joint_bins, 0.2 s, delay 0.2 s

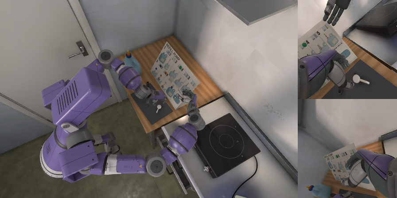R joints 106 33 -61 57 -57 56 -150, 678 -67 1054, -25 92 -29, 96 19 -22, 38, tips 15 21 124, 21 73 125, 4 74 125, -12 74 122. L joints 128 25 -107 102 56 -64 80, 569 8 898, 1 0 -100, -99 16 -1, 46, tips 15 -16 124, 24 -77 125, 6 -78 125, -10 -40 66. Torso joints 373. Base. Camera 321 -403 1870, 18 43 -88, 88 -47 -5

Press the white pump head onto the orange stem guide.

128 128 128 128 128 128 128 100 128 128 128 128 128 128 128 128 128 128 128 128 121 126 122 124 119 134 134 123 128 128 128 128 128 128 128 128 128 128 128 128 129 128 128 128
